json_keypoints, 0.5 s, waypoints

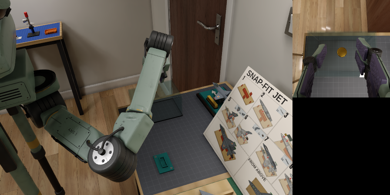R 627 33 181, 7 56 -82, 99 -12 0, 56. Base. Camera 338 -758 715, 24 76 -60, 93 -37 -9
{"arm": {"points": [618.8, -33.9, 280.0, 589.3, 38.1, 181.1, 664.5, 28.9, 181.0]}, "base": [0.0, 0.0, 0.000]}

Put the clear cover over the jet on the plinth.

{"arm": {"points": [619.5, -26.9, 239.2, 598.2, 45.1, 140.9, 657.7, 38.3, 141.2]}, "base": [-0.2, 0.3, 0.000]}
